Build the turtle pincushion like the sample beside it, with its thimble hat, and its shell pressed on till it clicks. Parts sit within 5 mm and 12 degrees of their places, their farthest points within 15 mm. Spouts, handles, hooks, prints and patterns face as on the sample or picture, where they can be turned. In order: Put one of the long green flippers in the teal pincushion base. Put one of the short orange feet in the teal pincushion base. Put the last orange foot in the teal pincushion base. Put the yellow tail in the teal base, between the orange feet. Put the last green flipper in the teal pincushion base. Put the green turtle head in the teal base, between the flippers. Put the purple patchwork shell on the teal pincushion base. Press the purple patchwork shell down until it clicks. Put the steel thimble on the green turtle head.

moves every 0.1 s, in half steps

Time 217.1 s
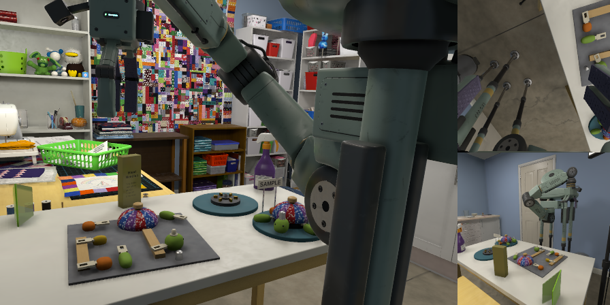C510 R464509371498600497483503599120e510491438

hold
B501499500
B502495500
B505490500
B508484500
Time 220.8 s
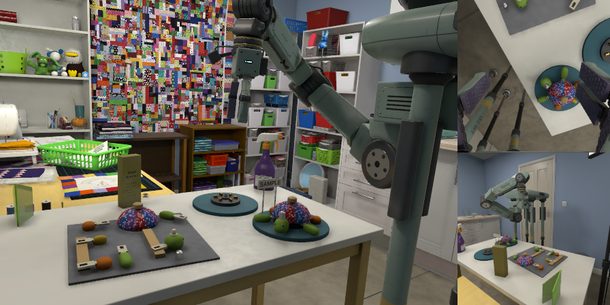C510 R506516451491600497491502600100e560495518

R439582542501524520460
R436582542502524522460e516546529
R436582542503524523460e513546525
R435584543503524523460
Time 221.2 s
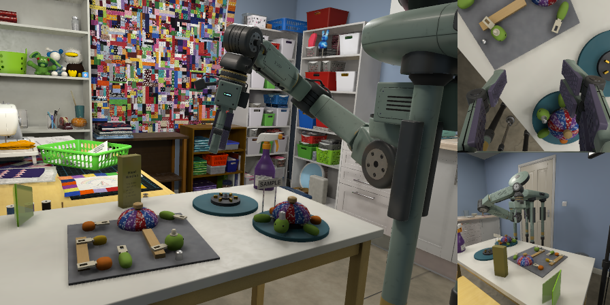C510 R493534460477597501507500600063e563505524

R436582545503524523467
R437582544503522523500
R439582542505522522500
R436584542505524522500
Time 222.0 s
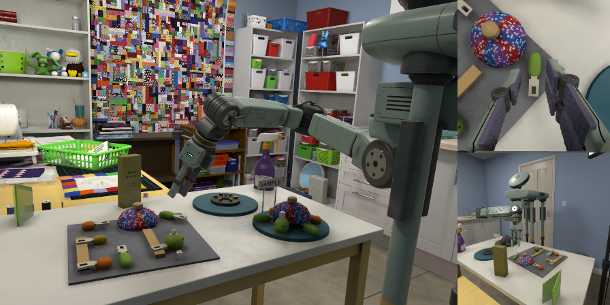C510 R469566477455588517537500593031e562520528

R480526511
R493508504503502503500
hold
hold
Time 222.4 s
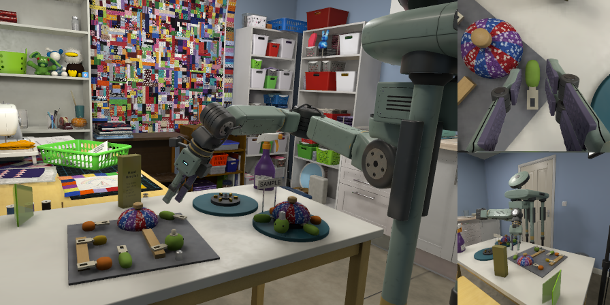C510 R466571479453586521540500592030e561522528

R496518501
R488536502
R485546504
R488544505
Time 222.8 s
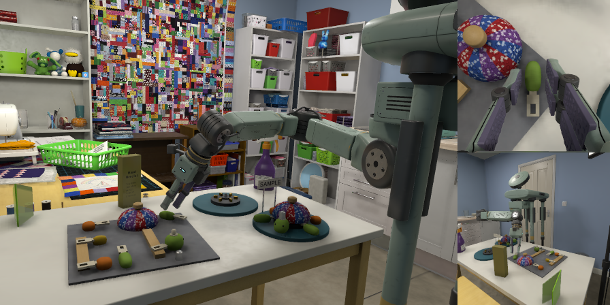C510 R464575479453586521540500592031e560525527

R493534504
R496520501
R497508500
hold
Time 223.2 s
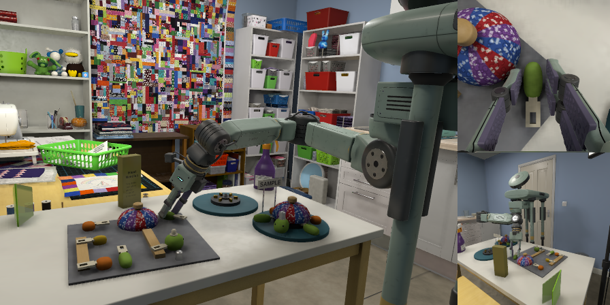C510 R463582480453586521540500592031e559527527

hold
R500500500500500500486
hold
hold
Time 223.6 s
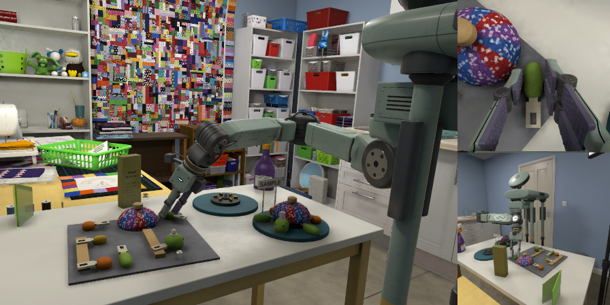C510 R463582480453586521540500592025e559527527

hold
hold
hold
hold
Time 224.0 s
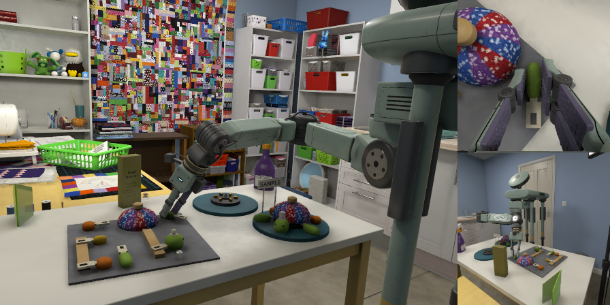C510 R463582480453586521540500592019e559527527

hold
R506474501500496500500
R511452501500492500500
R519448508500480500500
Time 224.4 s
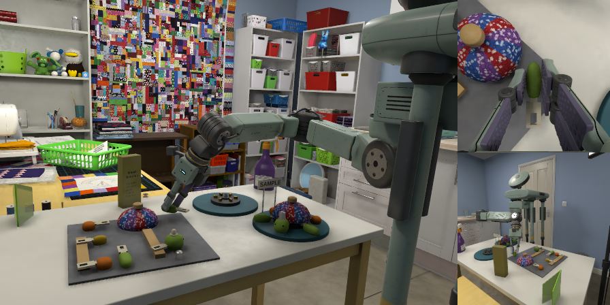C510 R465575480452586519536500593019e561525528

R524466514500470500500
R525478518500464500500
R525488518500462500500
R524496519500462500500
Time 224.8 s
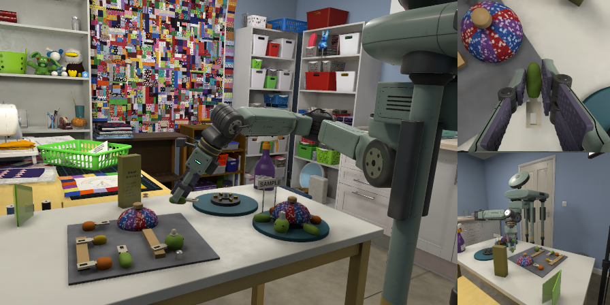C510 R470571483449586506511499599019e573525532

R522500521500462500500
R524500519499462498500
R524500519499462498500
R524502519500462500500
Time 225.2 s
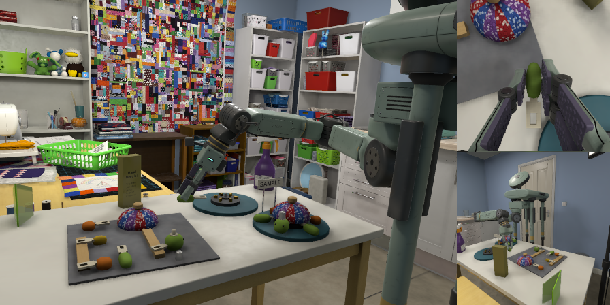C510 R475571488449586492484500599019e584530535

R524502519500462500500
R524500519500462500500
R525500521500460500500
R524502519500462500500
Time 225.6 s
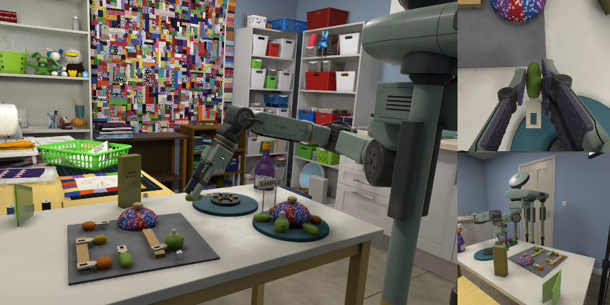C510 R480571492453586478457500590019e591535536

R524502519499462498500
R524500519500462500500
R525500521500462500500
R525502521500462500500
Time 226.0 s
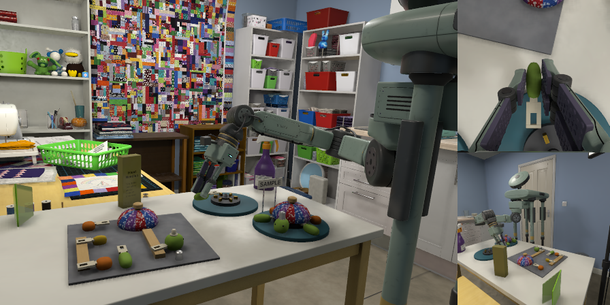C510 R485571496461585466435500576019e595540536

R524504519500462500500
R524504519502462499500
R524506519502462499500
R518508516500468500500
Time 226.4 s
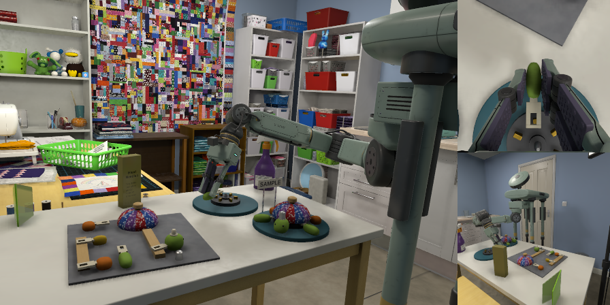C510 R490572500471586457417500555019e595543536

R514512511500478500500
R508508506502488499500
hold
R500500500
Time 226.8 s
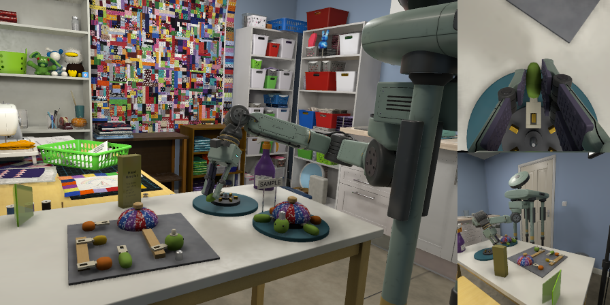C510 R491574501475586455413500549019e594544536

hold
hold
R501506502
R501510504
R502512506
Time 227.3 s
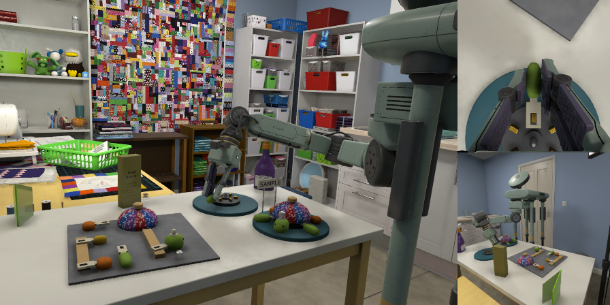C510 R492575501475586455413500549019e594544535

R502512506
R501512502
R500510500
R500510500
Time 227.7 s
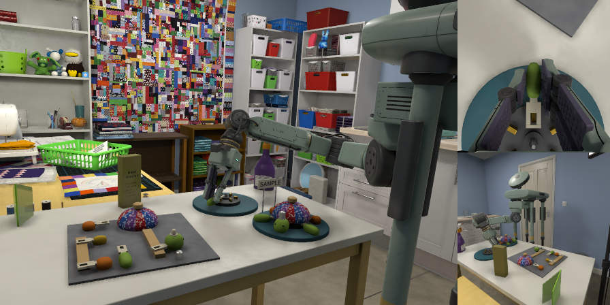C510 R492577502475586455413500549019e595546535

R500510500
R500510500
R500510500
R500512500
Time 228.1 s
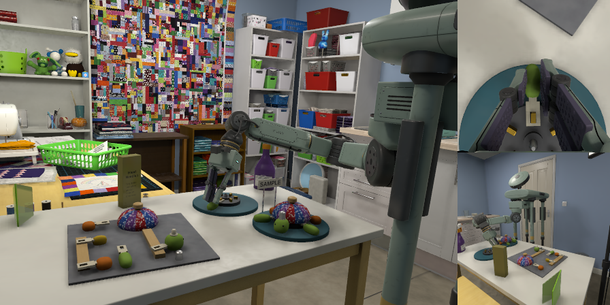C510 R492578502474586455413499549017e595546535

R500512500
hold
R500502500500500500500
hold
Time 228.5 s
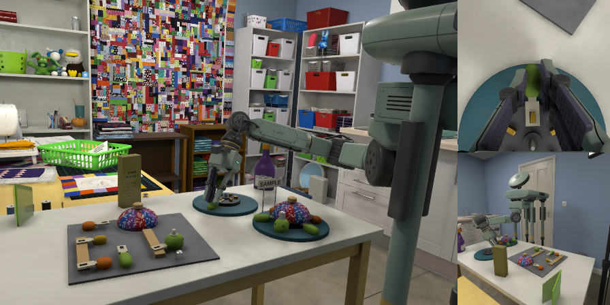C510 R492578502474586455413499549017e596547535

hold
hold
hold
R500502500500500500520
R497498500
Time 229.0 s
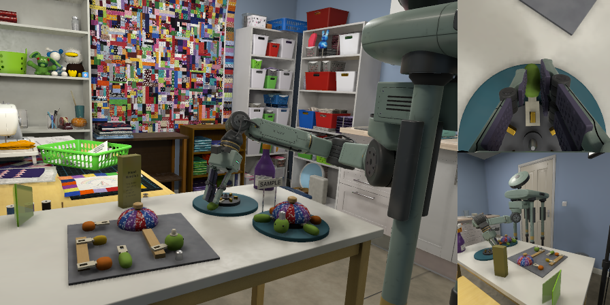C510 R492578502474586455413499549017e596547535

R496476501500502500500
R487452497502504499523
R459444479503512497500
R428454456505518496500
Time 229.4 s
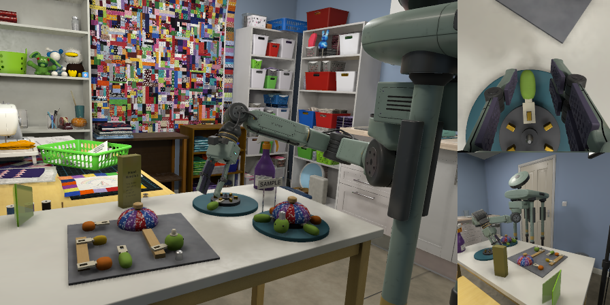C510 R490572502473586456414499551042e591541536

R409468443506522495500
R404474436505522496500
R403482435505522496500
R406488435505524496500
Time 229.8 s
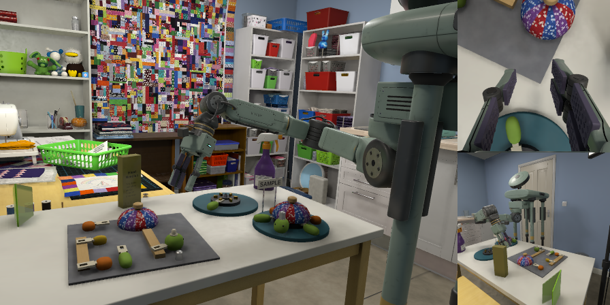C510 R471565490471588464423500563044e572531532

R406488435505524496500
R406488435506524498500
R404490436506524498500
R404492436505522496500
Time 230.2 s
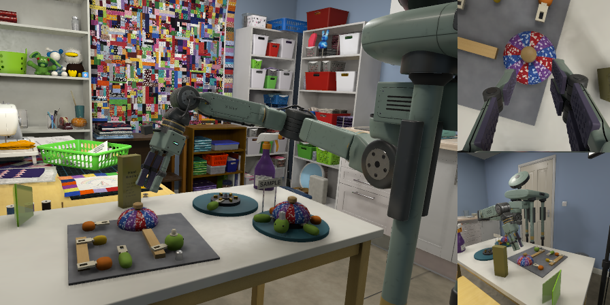C510 R451563477469591472434500575044e551523523

R401496433505522496500
R403502435505524496500
R407518437505522496500
R412532443505520496500
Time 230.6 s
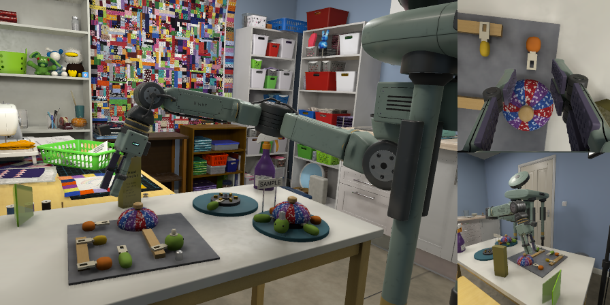C510 R428563462469593481449501586044e531519506

R436544459503514497500
R460548476
R484534493501504502500
R494514499
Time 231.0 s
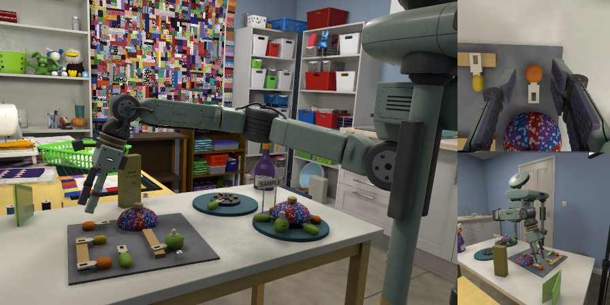C510 R419571456469594484454500589044e523522496

hold
hold
R499518498
R496536498
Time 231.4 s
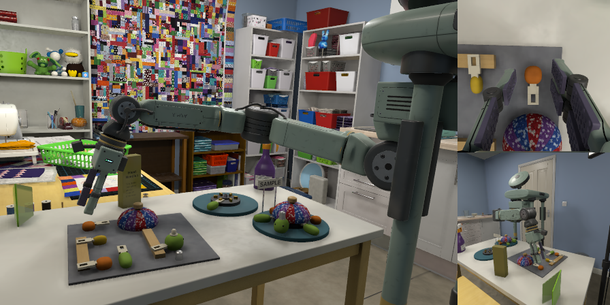C510 R419572456469594484455500589044e523523496

R495548497
R493544498
R495532497
R497518500
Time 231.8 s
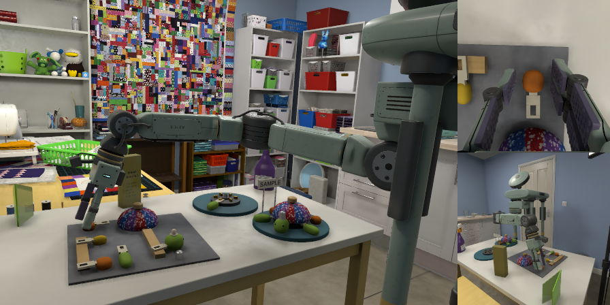C510 R417581455469594484455500589044e522527495

R500508500
R500502500
hold
R500500500500500500475
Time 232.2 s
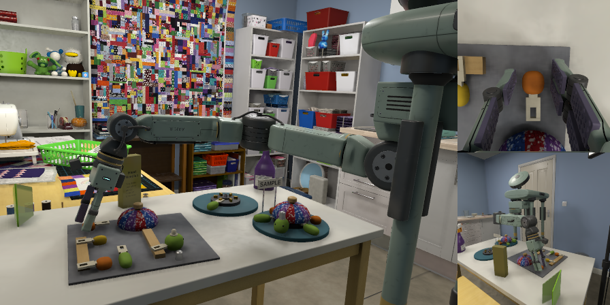C510 R417582455469594484455500589044e522528495

R500500500
hold
hold
hold
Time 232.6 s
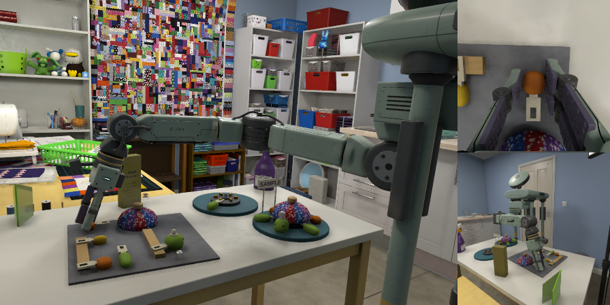C510 R417582455469594484455500589027e522528495

hold
hold
hold
hold
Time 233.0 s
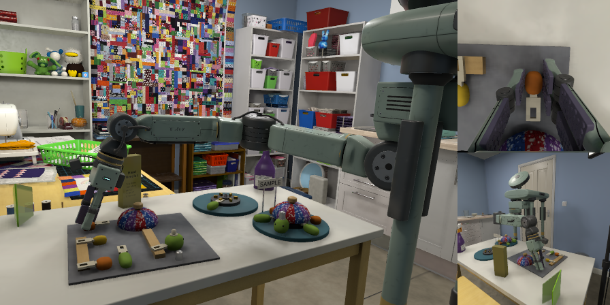C510 R417582455469594484455500589022e522528495

hold
R504474502500500500496
R508450506
R525430524500504500500
